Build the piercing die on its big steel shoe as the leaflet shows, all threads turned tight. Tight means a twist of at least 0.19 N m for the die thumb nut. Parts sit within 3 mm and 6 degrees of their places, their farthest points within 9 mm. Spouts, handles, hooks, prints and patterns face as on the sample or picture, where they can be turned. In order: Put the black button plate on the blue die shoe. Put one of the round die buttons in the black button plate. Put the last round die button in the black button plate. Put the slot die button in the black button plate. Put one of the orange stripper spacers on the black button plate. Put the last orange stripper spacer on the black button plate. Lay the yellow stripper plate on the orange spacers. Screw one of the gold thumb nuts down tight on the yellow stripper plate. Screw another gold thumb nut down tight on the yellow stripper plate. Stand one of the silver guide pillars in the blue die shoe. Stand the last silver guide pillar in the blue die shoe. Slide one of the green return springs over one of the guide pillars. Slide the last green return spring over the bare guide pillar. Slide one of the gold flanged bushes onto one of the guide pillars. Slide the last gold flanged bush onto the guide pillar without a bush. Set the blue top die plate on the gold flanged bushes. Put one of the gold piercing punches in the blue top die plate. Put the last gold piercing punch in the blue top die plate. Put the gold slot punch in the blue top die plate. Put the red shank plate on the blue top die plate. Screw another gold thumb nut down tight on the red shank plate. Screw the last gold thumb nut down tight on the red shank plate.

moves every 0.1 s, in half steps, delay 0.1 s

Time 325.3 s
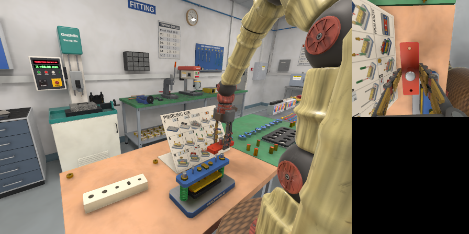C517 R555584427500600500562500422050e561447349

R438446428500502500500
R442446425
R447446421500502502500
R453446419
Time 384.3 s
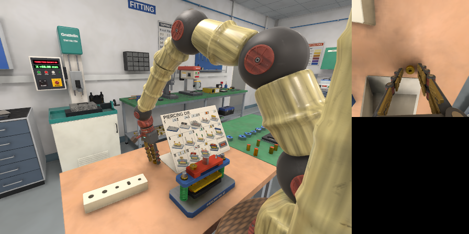C517 R472613435516598513433501574044e511473367

hold
hold
R502498498502500500460
R502498500502500500460
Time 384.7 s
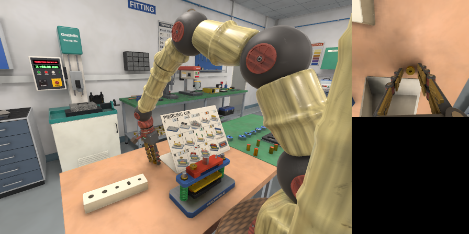C517 R472613435516598514433500574044e511473366

R502496500500500500460
hold
hold
R502496498500500502460
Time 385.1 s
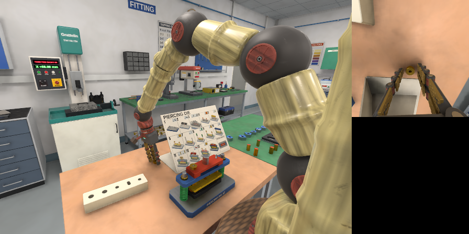C517 R472613435516598514433500574040e511473366

R502496498
hold
hold
hold
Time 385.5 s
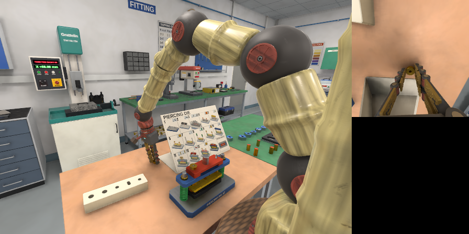C517 R472614435515598514433500574026e511473366

hold
hold
R502476498500498500500
R502452494500492500500
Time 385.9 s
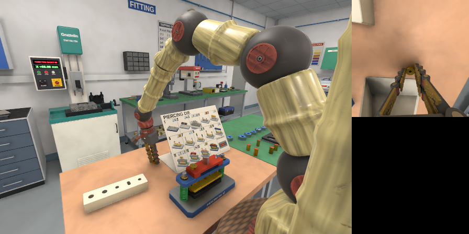C517 R472614435515598514433500574026e511473366

R497432480500472500500
R494430462500448500500
R491442452500430500500
R493460446500424498500
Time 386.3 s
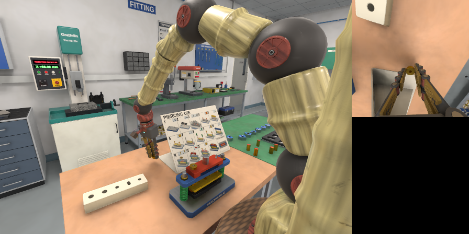C517 R470602431512598517419499559026e515464359

R507474450500422498500
R522474457498420500500
R538472462498420500500
R546470467498420500500
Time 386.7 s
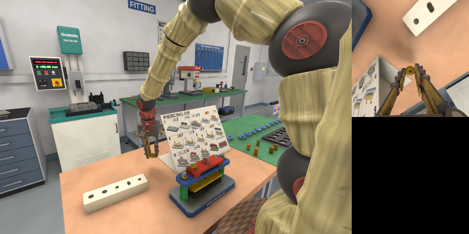C517 R471596420501598521400500506026e522455349

R548474471500422498500
R549476475500424498500
R549478477500426498500
R551476481500426498500
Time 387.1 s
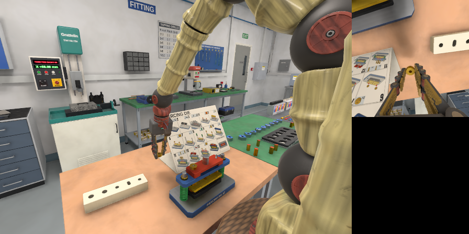C517 R481591414490598519413500451026e533448343

R553478481500426498500
R553478481500424498500
R555478483500422500500
R555478483500420500500
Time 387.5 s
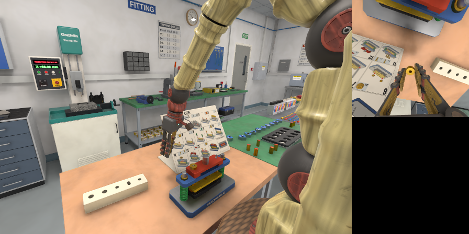C517 R491586411482598511450501414026e542444340

R557478481500420498500
R557478481500418498500
R557478481500418498500
R557478483500418498500
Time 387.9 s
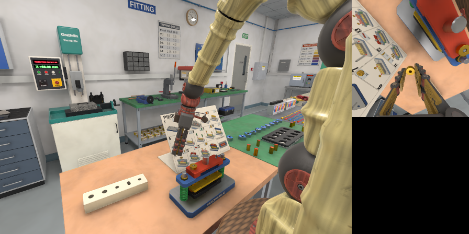C517 R503582407478598500505501400026e549443337

R559478483500420498500
R559478483500420498500
R557478481500418498500
R557478481500418498500
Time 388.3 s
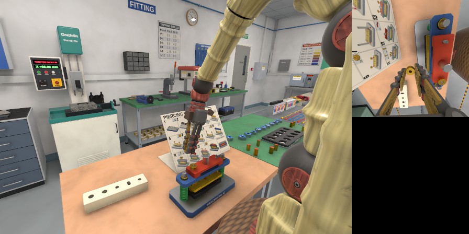C517 R514578404482598488559501419026e552442336

R559478483500418498500
R561478482500418500500
R567478480500422500500
R577478475500430498500
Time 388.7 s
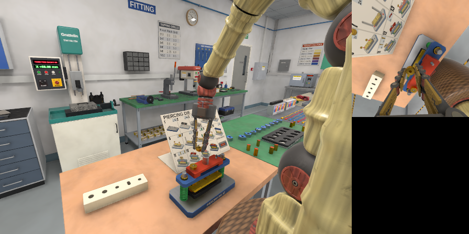C517 R526574400491598481594502465026e555441334

R573486478500450498500
R559498483500474498500
R537510488
R516512495
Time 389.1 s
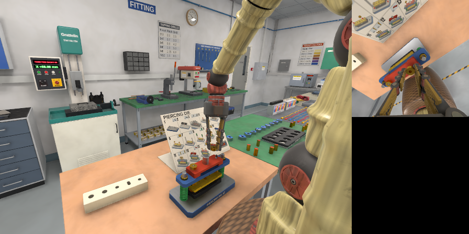C517 R540572396498598479600503501026e558439330

R504508500
R500502500
hold
R502496496502500500500
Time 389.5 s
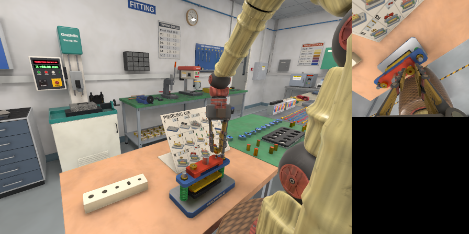C517 R542574396499598478600502502026e558440331

R502496498
hold
hold
hold
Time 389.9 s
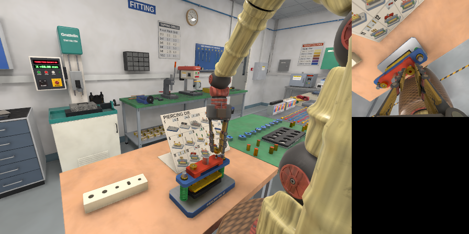C517 R542574396499598479600501502026e558440331

hold
hold
hold
hold
R500496498
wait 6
R502502496
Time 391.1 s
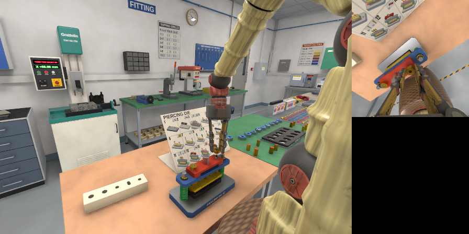C517 R542574396499598479600501502026e558440330

R502508494
R502510494
R502510496
R502510498
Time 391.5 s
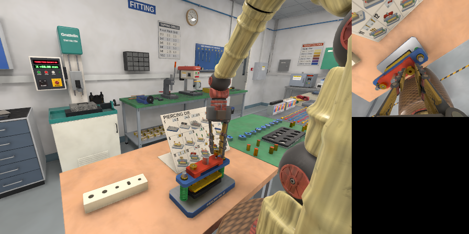C517 R542576395499598479600501502026e558440331

R502510498
R502506498
hold
hold
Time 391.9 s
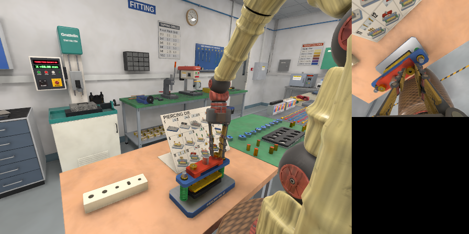C517 R542578395499598479600501502026e558441333

R502498498500500500510
R502498498500500500509
hold
hold
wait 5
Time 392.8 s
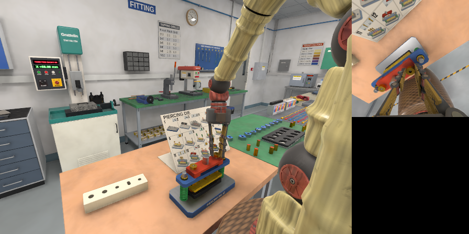C517 R542578395499598479600501502027e558441333

hold
hold
hold
R500496496512500499500
R500496494526502498500
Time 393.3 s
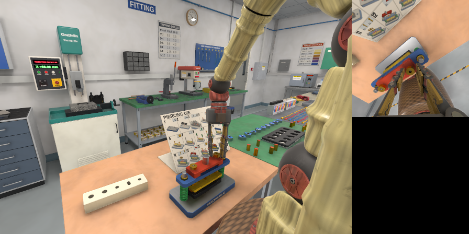C517 R542578395499598479600501502035e558441333

R500494492530502498500
R500494492526502498500
R500496496516502499500
hold
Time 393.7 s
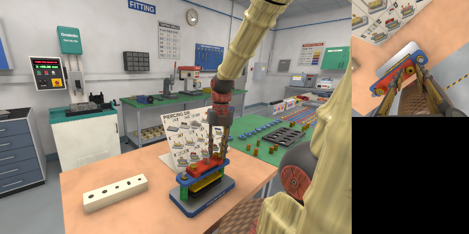C517 R542578394500600497600500500035e559438320

R502498502
R502498500498500500465
hold
hold
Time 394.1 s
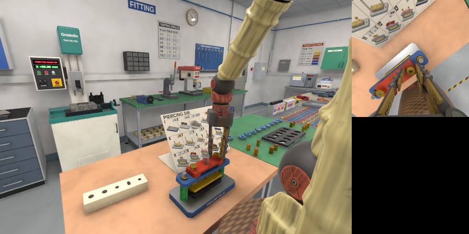C517 R542578394500600499600500500035e560438319

hold
hold
R502498500
hold
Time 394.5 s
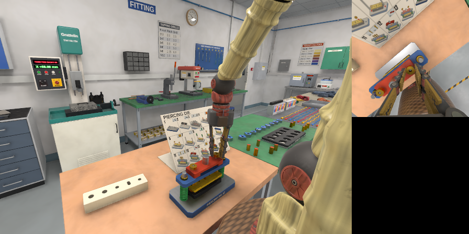C517 R542578394500600499600500500026e560438319

hold
hold
hold
R502496498
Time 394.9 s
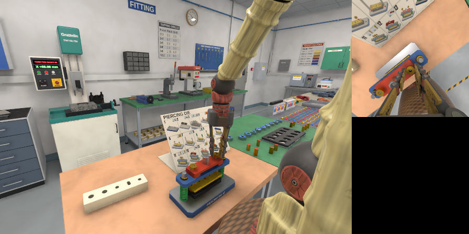C517 R542578394500600499600500500026e560438319

R502496496
hold
R502498496
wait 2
R500498496498526500500
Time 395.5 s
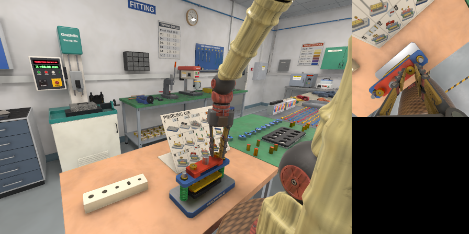C517 R542578394500600499600500500026e560438319

R500500496498558500500
R500500496500586500500
R500500496500604500500
R500500496500614500500
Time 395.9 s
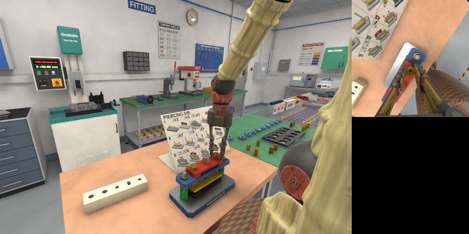C517 R542578394500600499590500456026e560438319

R500500496500616500500
R502500496500614500500
R502500496500614500500
R502500496500616500500
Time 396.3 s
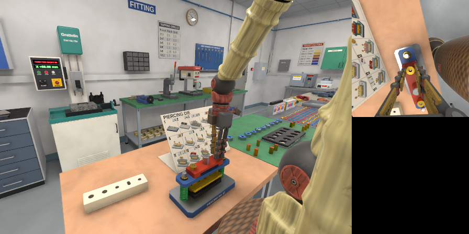C517 R541578394499600500529500404026e560438319

R502500496500616500500
R502500496500616500500
R502500496500616498500
R502500496500614498500
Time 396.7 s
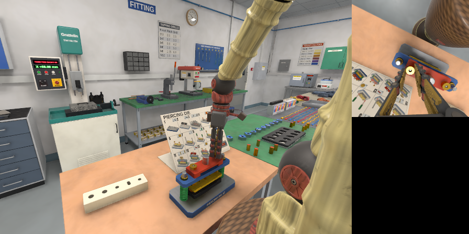C517 R541578395499600500448500414026e560438319

R502500494500614498500
R502500494500616498500
R502500494500616498500
R502500494500616498500
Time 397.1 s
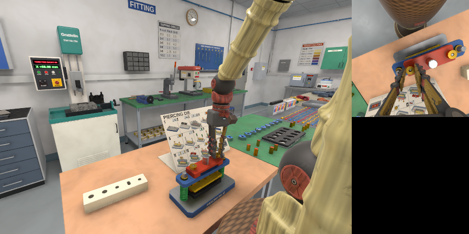C517 R542578395500600500402500480026e560438319

R502500494500616498500
R502500492500614498500
R500500492500614498500
R500500492500616498500
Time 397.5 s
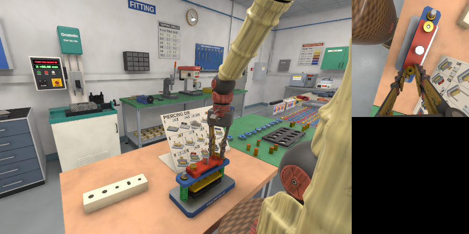C517 R542578395500600501419500558026e560438319

R500500492498616498500
R500500494498616500500
R500500494498614500500
R500500494498614500500
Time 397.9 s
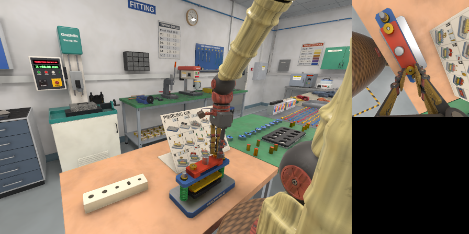C517 R542578394501600500489500599026e560438319

R500498494498616500500
R500498494498616500500
R500500496500612500500
R500500496500596500500
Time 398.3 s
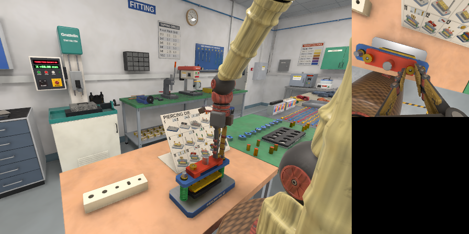C517 R542578394501600500565500576026e560438319

R500500496498576500510
R500498496498544500508
hold
hold
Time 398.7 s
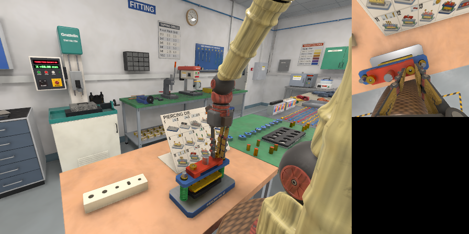C517 R542578394501600499592500539028e559438319

R502498500
R502498500
hold
hold
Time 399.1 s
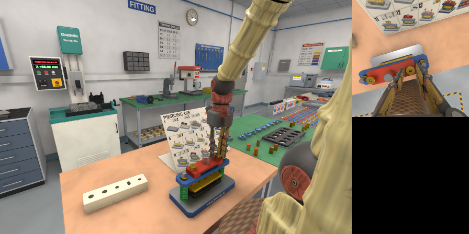C517 R542579394500600498592500539034e559438320

R502496498500472500500
R502496500500442500500
R502498500500414500500
R502498500500396502500
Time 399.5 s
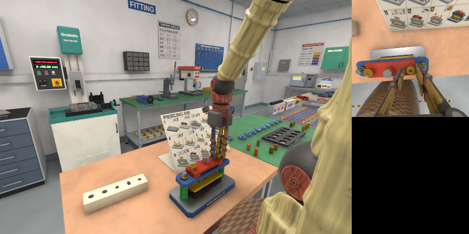C517 R542578394501600499578500563034e559438320

R502498500500388502500
R504496500500386502500
R502496500500386500500
R502496500500386500500
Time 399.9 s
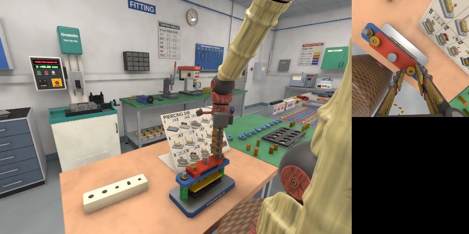C517 R542578394501600499508501600034e559438320

R500498500500386500500
R502498500500386500500
R500498500500386500500
R500496500498386500500
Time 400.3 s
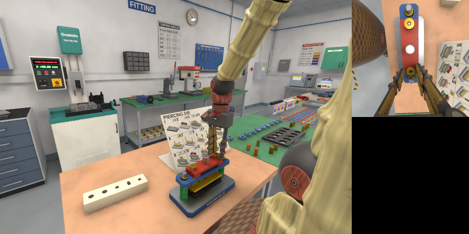C517 R542578394501600500432501573034e559438319

R500498500498386500500
R500498500500384502500
R502498498500384502500
R502496498500386500500
